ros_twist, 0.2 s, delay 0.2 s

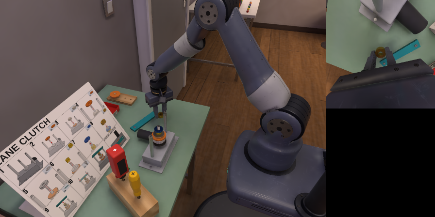R 514 -108 868, -2 0 -100, 62 78 -1, 28. Base. Camera 181 584 1533, 32 -70 -64, -92 -40 -3

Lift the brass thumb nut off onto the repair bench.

twist: {linear: {x: 0.001, y: -0.003, z: -0.072}, angular: {x: 0.03, y: 0.00, z: -0.10}}
gripper: {position: 0.000}
cmd_vel: {linear: {x: 0.000, y: 0.000}, angular: {z: 0.00}}
